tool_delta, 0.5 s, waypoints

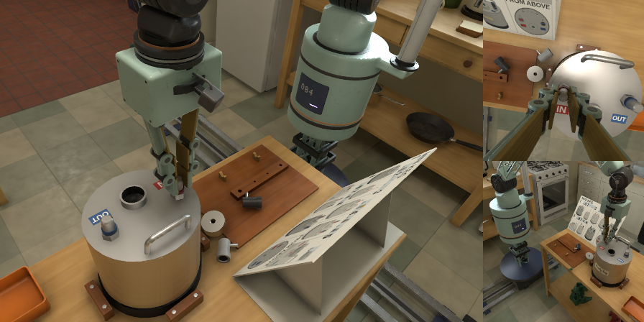R -73 464 434, 0 100 0, -71 0 -70, 18. Camera 720, 6 69 72, 100 -9 0

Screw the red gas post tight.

R500500500500500594482
